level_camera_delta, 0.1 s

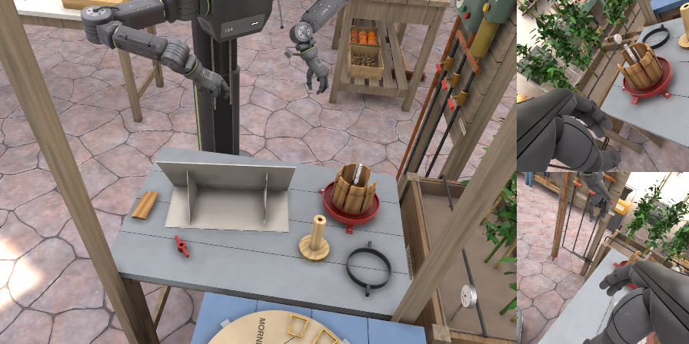R -125 737 1146, 2 96 30, 100 0 -9, 69, tips 12 -2 105, 20 80 105, 5 80 105, -9 33 55, -18 33 50. L 231 777 1251, -2 100 -1, -78 -1 63, 23, tips 13 -22 104, 20 -57 105, 5 -57 105, -8 -34 55, -18 -33 50. Base. Camera 1837, 2 69 72, 100 -3 0

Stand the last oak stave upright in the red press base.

R499500501500500500501t500501500i500500500m500500500r500500500l500500500 L499499501500500500501t500500500i500500500m500500500r500500500l500500500 B462455502
